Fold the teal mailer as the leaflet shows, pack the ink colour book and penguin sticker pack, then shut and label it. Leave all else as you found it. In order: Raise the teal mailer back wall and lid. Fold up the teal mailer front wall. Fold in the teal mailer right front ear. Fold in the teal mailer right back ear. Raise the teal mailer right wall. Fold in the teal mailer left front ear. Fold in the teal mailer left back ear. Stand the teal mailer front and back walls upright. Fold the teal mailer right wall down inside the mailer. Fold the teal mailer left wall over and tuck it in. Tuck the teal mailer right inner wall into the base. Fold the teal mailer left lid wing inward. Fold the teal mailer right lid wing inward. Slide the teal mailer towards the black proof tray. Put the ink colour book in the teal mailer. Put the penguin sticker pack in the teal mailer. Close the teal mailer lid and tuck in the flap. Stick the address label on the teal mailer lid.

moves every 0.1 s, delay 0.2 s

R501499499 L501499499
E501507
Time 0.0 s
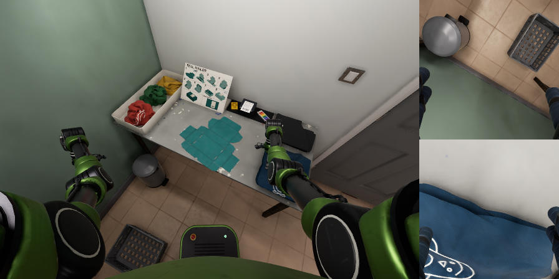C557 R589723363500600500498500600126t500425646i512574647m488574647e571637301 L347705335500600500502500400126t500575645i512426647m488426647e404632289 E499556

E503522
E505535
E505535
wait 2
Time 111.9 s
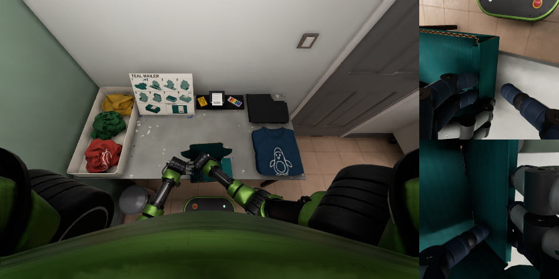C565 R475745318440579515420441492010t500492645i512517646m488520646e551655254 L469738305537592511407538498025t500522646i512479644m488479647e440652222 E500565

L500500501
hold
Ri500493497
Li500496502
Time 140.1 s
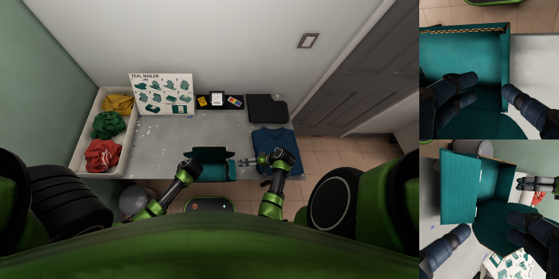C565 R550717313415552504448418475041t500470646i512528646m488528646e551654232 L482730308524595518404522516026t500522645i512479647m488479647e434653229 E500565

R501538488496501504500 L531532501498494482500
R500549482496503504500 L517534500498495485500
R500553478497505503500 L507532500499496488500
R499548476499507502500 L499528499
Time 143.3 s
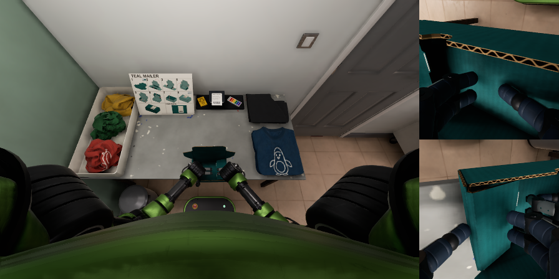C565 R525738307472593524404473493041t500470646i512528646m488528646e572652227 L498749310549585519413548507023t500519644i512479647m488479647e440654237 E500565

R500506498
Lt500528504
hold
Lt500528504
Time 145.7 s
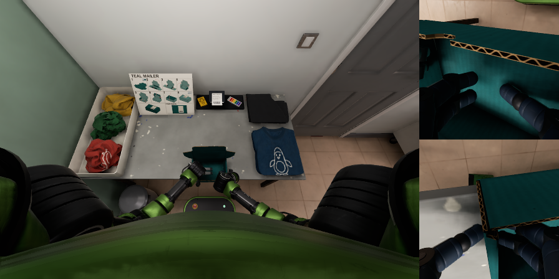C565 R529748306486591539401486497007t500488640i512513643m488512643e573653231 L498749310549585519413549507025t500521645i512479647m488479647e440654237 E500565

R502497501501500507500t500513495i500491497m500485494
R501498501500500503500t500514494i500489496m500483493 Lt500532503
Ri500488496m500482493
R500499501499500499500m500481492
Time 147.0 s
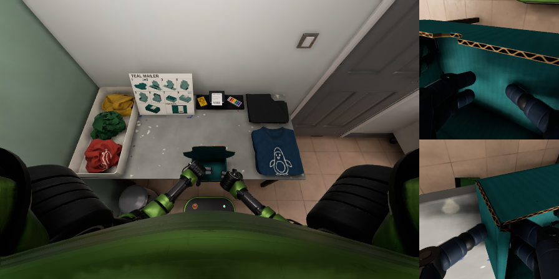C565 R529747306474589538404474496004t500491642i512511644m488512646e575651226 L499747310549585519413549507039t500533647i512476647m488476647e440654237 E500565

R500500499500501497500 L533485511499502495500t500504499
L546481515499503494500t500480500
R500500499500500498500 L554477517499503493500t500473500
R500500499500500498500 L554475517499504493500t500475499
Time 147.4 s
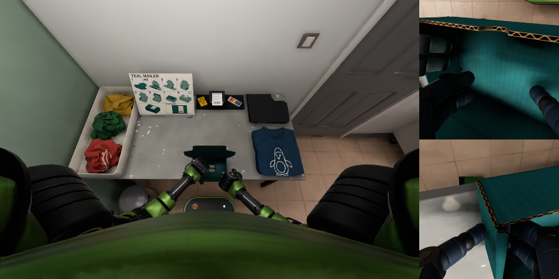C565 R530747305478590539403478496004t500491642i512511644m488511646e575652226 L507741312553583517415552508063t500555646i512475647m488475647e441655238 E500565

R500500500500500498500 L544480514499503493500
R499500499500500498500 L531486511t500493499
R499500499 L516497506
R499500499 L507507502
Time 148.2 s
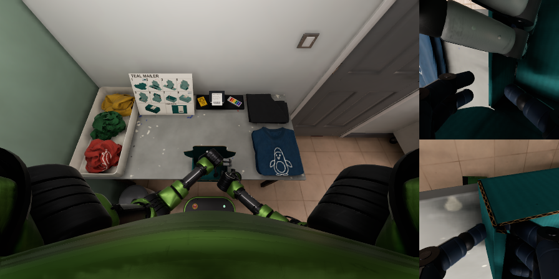C565 R530747305481590539402481496003t500490642i512511644m488511645e575652228 L527737318560579514420560510034t500526646i512475647m488475647e451655250 E500565

R500500500
hold
hold
hold
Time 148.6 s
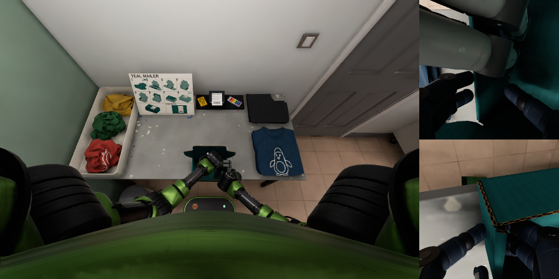C565 R529747305480590538402480496004t500490642i512511644m488511645e574652227 L528743318560578514420560510034t500526646i512475647m488475647e453655251 E500565

hold
R500500499
R500500498
hold
Ri500485492m500483493
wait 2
L501503500t500495500i500505500m500506500
L501506500
L502506500t500495500i500505500m500506500
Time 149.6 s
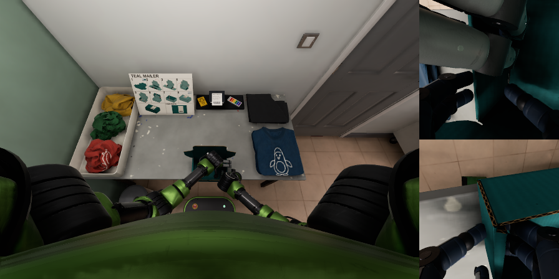C565 R530747305480590539402480496004t500490642i512510644m488511646e575652227 L528743318560578514420560510034t500526646i512475647m488475647e453655251 E500565

L501504500t500495500i500505500m500506500
L501502499t500495500i500505500m500506500
L500501499t500495500i500505500m500506500
L500501499t500495500i500505500m500506500
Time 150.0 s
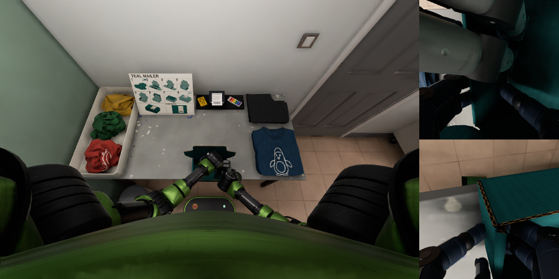C565 R530747305480590539402480496004t500490642i512510644m488511646e575652227 L528744319560578514420560510022t500521646i512480647m488481647e454655252 E500565

L500501499t500495500i500505500m500506500
Lt500495500i500505500m500502499
Rt500514494i500484492 Lt500500499i500505500m500501499
Lt500496498i500502499m500505498
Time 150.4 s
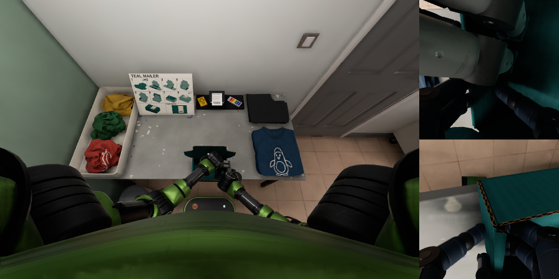C565 R530747305480590539402480496004t500490642i512510644m488511646e575652227 L528745319560578514420560510012t500515646i512486647m488487648e454655253 E500565

Lt500493497i500505498m500509497
R500500499 Lt500489496i500507496m500511496
Rt500511495i500488494m500488495
R500499499t500504498i500496498m500496498
R500497499t500499500i500501500m500501500
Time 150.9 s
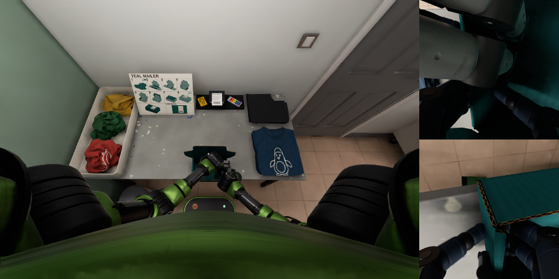C565 R530747305480590539402480496004t500490642i512510644m488511646e575652227 L528745319560579514420559510008t500513645i512487647m488488647e454655253 E500565

R500494499t500498500i500502500m500502500
R499489499t500497500i500503500m500503500
R499481500498499501500t500496500i500504500m500504500
R500474500494498502500t500492501i500507501m500508500
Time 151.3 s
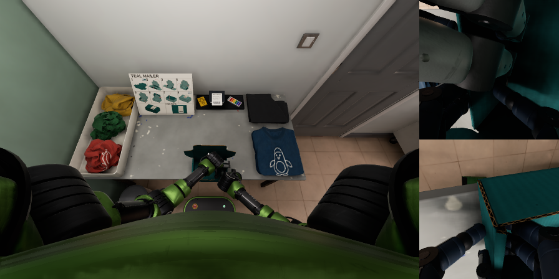C565 R530746305480590538402480496008t500488643i512513644m488513646e575652227 L528745319560579514420559510008t500513645i512487646m488488647e454655253 E500565

R504474502487496505500t500492502i500506502
R508477504482494508500i500505502
R513481506479493511500t500496502i500503502
R514484505481494512500i500502501
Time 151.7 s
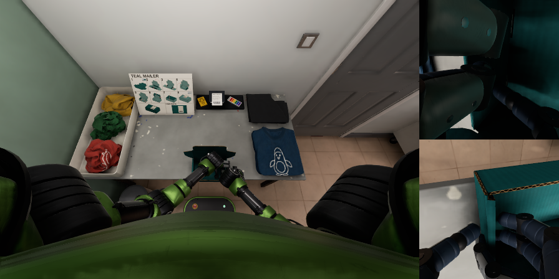C565 R530738305476593529403476496022t500480644i512519645m488520646e575651224 L528745319560579514420559510008t500513645i512487646m488488647e454655253 E500565

R510493502488497507500
R505502499496500501500i500501500m500501500
R501505498
hold
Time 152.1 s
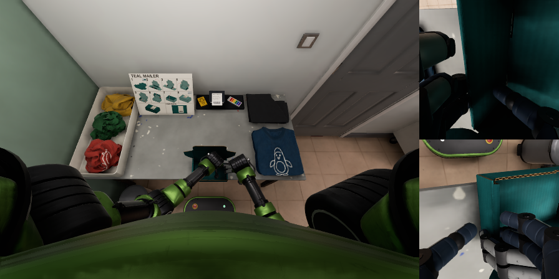C565 R534734306464593509407464496027t500477645i512521647m488522646e567652222 L529745319560579514420559510008t500513645i512487646m488488647e454655253 E500565

R500501498
hold
R500500499500501500500m500499501
hold
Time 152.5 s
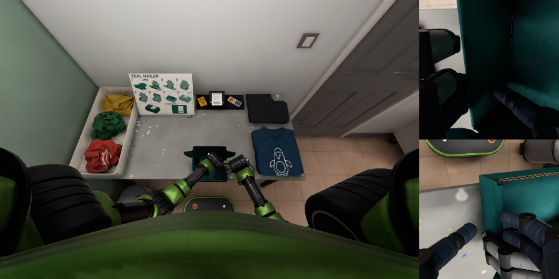C565 R534735306466593510406466496028t500477645i512522647m488523646e567652223 L528745319560579514420559510008t500513645i512487646m488488647e454655253 E500565

R500501499
R500508499m500499500
R499515499
R499517499
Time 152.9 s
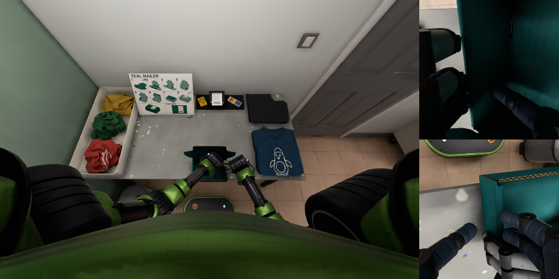C565 R534736306466593510406466497028t500477645i512522647m488522647e567652222 L528745318560579514420559510008t500513645i512487646m488488647e454655253 E500565

R499515499
R499517499i500499502m500500499 L500499500500500500500
R499518499
hold
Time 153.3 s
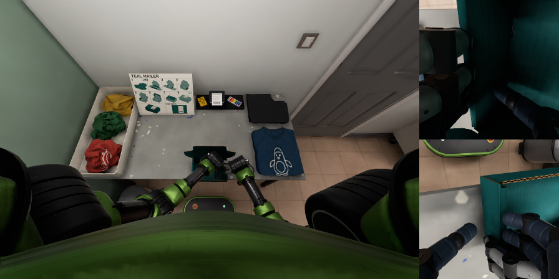C565 R534739307464593511407464497029t500477645i512523644m488522647e566652224 L528745319560579514420559510009t500514645i512487646m488488647e454655254 E500565

Ri500497504
Ri500497505
Ri500497506m500498501
Ri500496506
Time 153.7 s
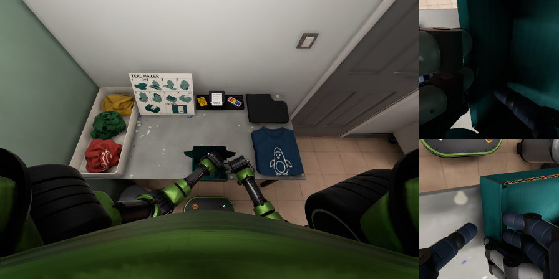C565 R534739307463592511407463497029t500477645i512524643m488523646e566652225 L528745319560579514420559510009t500514645i512487646m488488647e455655254 E500565

Ri500496506
Ri500496506m500498501
R499514498
R499502498i500495506m500498501
R499490498
R501484499m500498500
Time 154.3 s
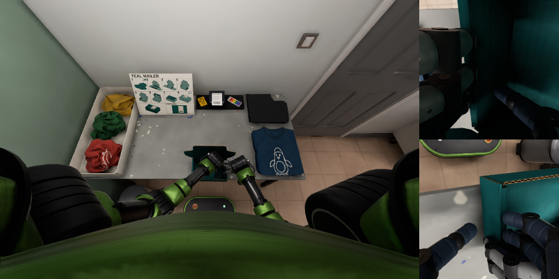C565 R534739307462592510407463497029t500477645i512523645m488522647e566652225 L528745319560579514420559510009t500514645i512487646m488488647e455655254 E500565

R502482499m500500499
R504486499i500500498m500501499
R504493498i500502497 L499500498
Ri500503497
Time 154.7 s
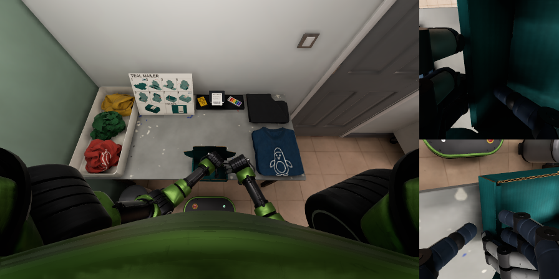C565 R535734306465593510406465497026t500477645i512519651m488521647e567652222 L529745318560579514420559510009t500514645i512487646m488488647e454655252 E500565

Ri500503498
hold
hold
hold
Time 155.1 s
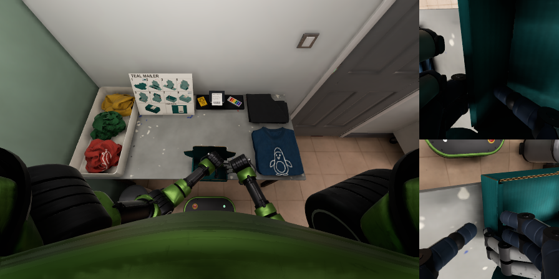C565 R535733306466593510406466497027t500477645i512521647m488522647e567652222 L528745319560579514420559510009t500514645i512487646m488488647e454655253 E500565

Rt500501500i500499500 L500499499t500493497i500505498m500507497
Rm500499500 L499498499t500498499i500502499m500503499
L499495499t500501500i500499500m500499500
L497490498t500502500i500498500m500498500
L494480498500501500500t500503500i500497500m500497500
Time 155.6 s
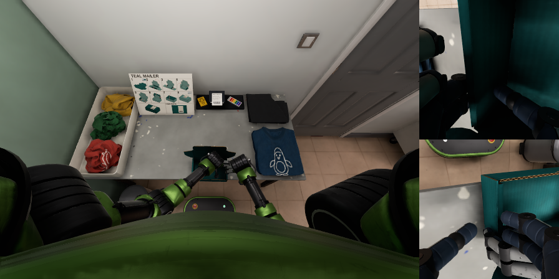C565 R535733306466593510406466497027t500478645i512521647m488522647e567652221 L528745319560579514420559510009t500514645i512487646m488487647e454655253 E500565

L491471497500502500500t500504500i500496500m500496500
R498499499 L489468498500501500500t500513500i500486500m500487499
R496498500 L488472499500499500500t500514500i500484500m500485499
R491496501 L486482503500497501500i500488500
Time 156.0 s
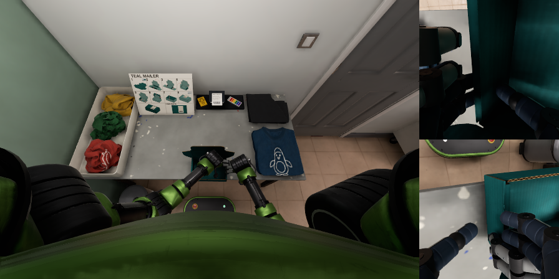C565 R535733306466593510406466497026t500478645i512521647m488521646e567652221 L527739318560579513420559511016t500517645i512484646m488484647e452655250 E500565

R485494502501499501500 L482490506499495502500m500493500
R477493502502499502500 L473492507497494502500
R470493503502499503500 L464489504495494500500
R460495504502499504500 L456482498494495496500
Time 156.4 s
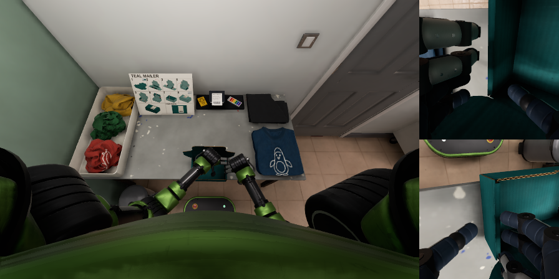C565 R533732306466593511406466497026t500478645i512521647m488521646e567652223 L522732319559580514419558509043t500531645i512470646m488470646e448655247 E500565

R454498505503499505500 L450476492492496491500
R452507504503499506500 L441471487489496485500
R455515504503500506500 L434468486485494480500
R463521503502500506500 L432468489483492474500
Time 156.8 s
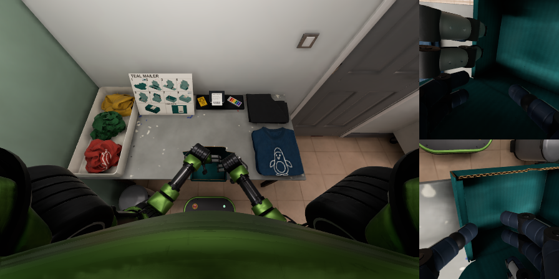C565 R521730308462591513408462495026t500478645i512521647m488521646e568653227 L509727319560579513421561499044t500531645i512470647m488470647e444655240 E500565

R471522503502500506500 L435469493482490469500
R482523502502501506500 L441472496483489468500
R493523501502501505500 L447477499484487470500
R502523499502502504500 L457484505484487476500
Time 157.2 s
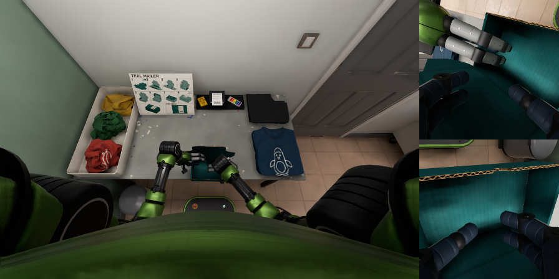C565 R508736310456588515410456494026t500478645i512521647m488521646e567654235 L487716316579561505441578480044t500531645i512470647m488470647e447654232 E500565

R510522498502502503500 L468490513484488482500
R511522497 L480492521484490487500
R509522498 L489493529483491490500
R504519499 L498491531482492492500
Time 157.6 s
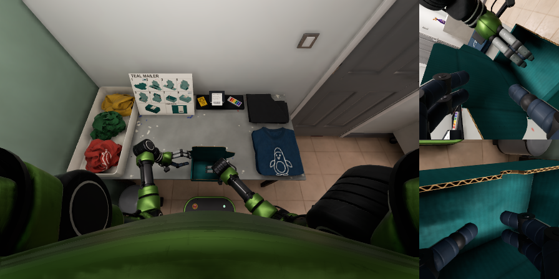C565 R506744310452586518413452494026t500478645i512521647m488521646e566654235 L471709317593535510472586458044t500531645i512470647m488470647e450655239 E500565

R501514500500500499500 L507490529483493494500
Rt500497501 L512491520487495497500
R499504498t500494502 L512494510
R499501498t500491503 L509496502497498500500
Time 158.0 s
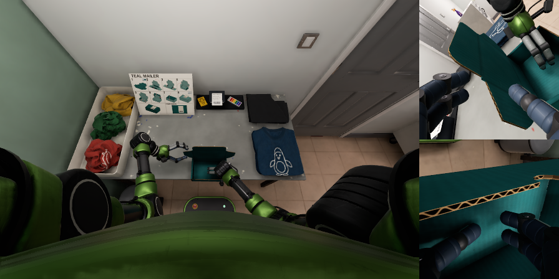C565 R508750310452585519413452494021t500483644i512521647m488521646e565654236 L469706327595527513486578439044t500531645i512470646m488470647e446655252 E500565

Rt500489504 L505498499
Rt500489504
Rt500488504
Rt500488504
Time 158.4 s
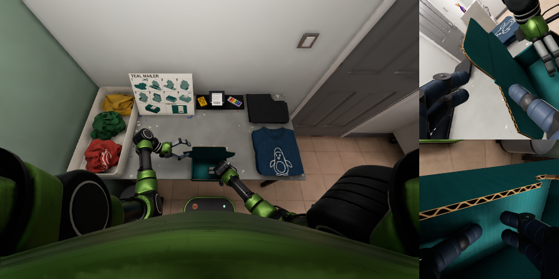C565 R508750310452586519412452494021t500483643i512521647m488521646e565654236 L472704330595527514489574433044t500531645i512470646m488470647e445655253 E500565

Rt500487504
Rt500486504 L511499500502501500500
Rt500486504 L530499500504501500500
Rt500485504 L540499500508501500500
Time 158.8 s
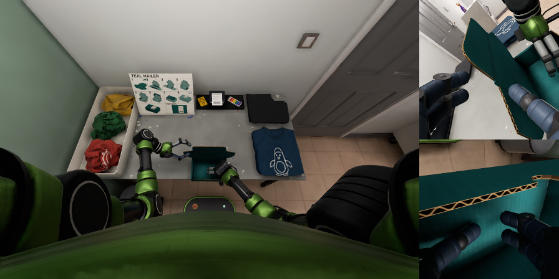C565 R508749310452586519412452494022t500482644i512521647m488521646e565654236 L473704330595527514489574433044t500531645i512470646m488470647e446655254 E500565

Rt500485504 L534499500511501500500
Rt500484504 L517499500519501499500
Rt500483503 L502499499528503498500
L495500497536505497500
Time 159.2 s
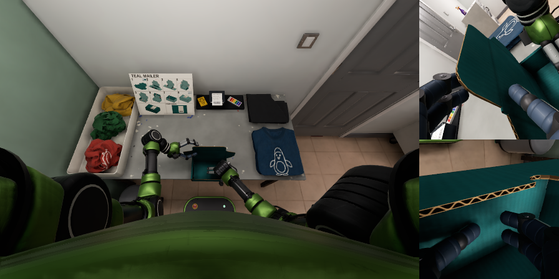C565 R508749310452586519413452494023t500481645i512521647m488521646e565654237 L484704330595526515488580441044t500531645i512470647m488470647e447655250 E500565

Rt500482503 L494502493540509495500
L495505491538508492500
Rt500481504 L495508490534503488500
L493510491530494482500i500503499
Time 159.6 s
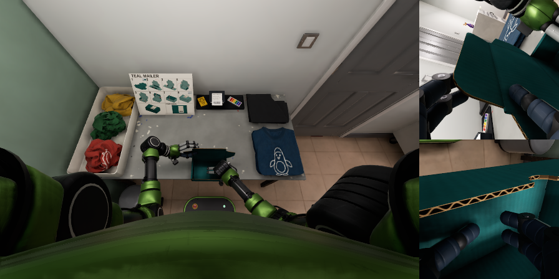C565 R508749310452585519413452494024t500480645i512521647m488521646e565655237 L483704329598514516490597478045t500531645i512468647m488470647e448655243 E500565

Rt500481504 L491514492529484477500t500502500i500505499
Rt500480503 L490516492527477474500t500503501
L491518492525475474500t500504501i500507499
Rt500480503 L494519493522475478500t500505501i500508498
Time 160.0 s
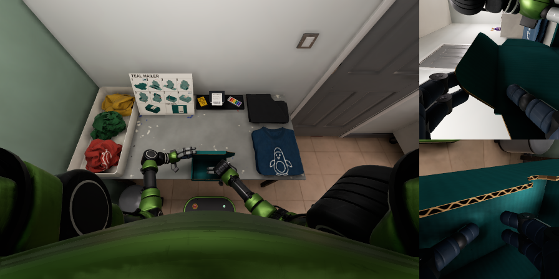C565 R507749311451585519413452494024t500480645i512521647m488521646e565655237 L482706326597491521507599509044t500529645i512465647m488470647e450655239 E500565

Rt500480503 L497521494520475484500i500509498
Rt500480503 L500523494517477493500t500506501i500509498
Rt500479503 L503524494514479504500i500509498
L506521496510485513500t500507501
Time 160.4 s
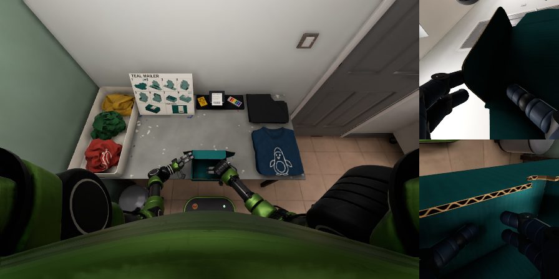C565 R507749311451585519413452494025t500479645i512521647m488521646e565655237 L480711323579455541526586543043t500529645i512467647m488470647e450655241 E500565

L508516498506493520500t500507501
Rt500479503 L507509501502499520500i500508498
L505503502500502515500t500505500
L499494502499503500500
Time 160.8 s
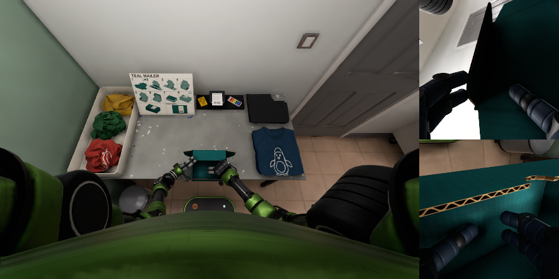C565 R508749311452585519413452494026t500479645i512521647m488521646e565655237 L482718322579461548507583556046t500532646i512469646m488469647e451655239 E500565

L490481501497506481500t500498500
Rt500479503 L483474501495509472500t500496500m500502500
L479475502492512477500i500503500
Rt500478503 L481483502491513489500i500502500m500501500
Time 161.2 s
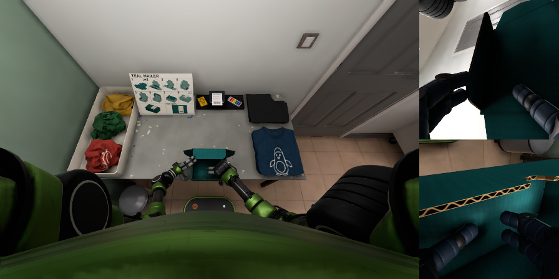C565 R507749311451585519413452494026t500479645i512521647m488521646e565655237 L480715322579460545512583554047t500535646i512472646m488468647e451655236 E500565

L486491501492511500500i500496501
L492497501494507504500i500495501
L497500500497504504500i500495501
hold
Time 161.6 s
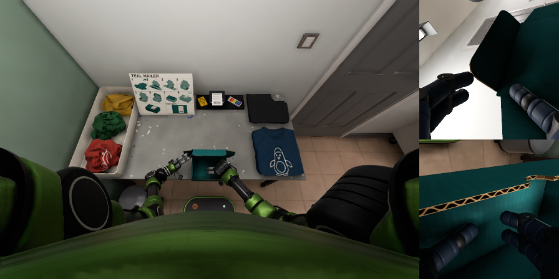C565 R508749310452585519413452494026t500479645i512521647m488521646e565654237 L475709322579454539529586543043t500532646i512473646m488470647e450655242 E500565

hold
Rt500477504
hold
hold
hold
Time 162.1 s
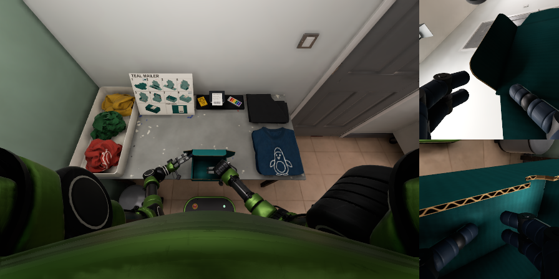C565 R508749310452585519413452494026t500479645i512521647m488521646e565655237 L474710322581456538528587540045t500532646i512470646m488470647e450655242 E500565

Rt500477503 L502500502
hold
hold
hold
hold
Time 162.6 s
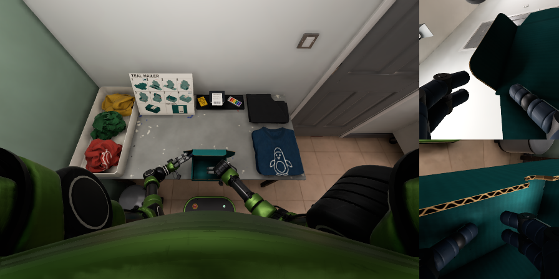C565 R508749310452585519413452494026t500478646i512521647m488521646e565655237 L474710322581456538528587541045t500532646i512470647m488470647e450655242 E500565

L489498499487504501500t500508500i500491500m500492500
L476498497473507503500t500511500i500488500m500488500
L466503499458503505500
L465509503451497507500
L465511511448492508500
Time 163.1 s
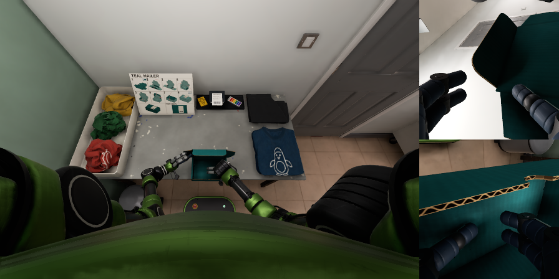C565 R508749310452585519413452494026t500478646i512521647m488521646e565654237 L472709322582459539528590534052t500535646i512466647m488467647e451655241 E500565

L467509520448491509500
Rt500476503 L472506530450491509500
L480504537453492508500
L491503543455492507500
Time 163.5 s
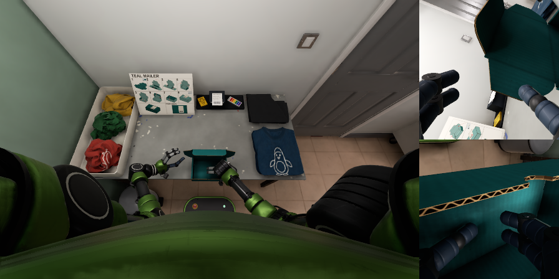C565 R508749311452585519413452494026t500478646i512521647m488521646e565655237 L459713325582498557520594474067t500543646i512458646m488458647e454655239 E500565

L500503545457491506500
L506501543462492505500
L508501536468493503500
Rt500476502 L509501524480496501500
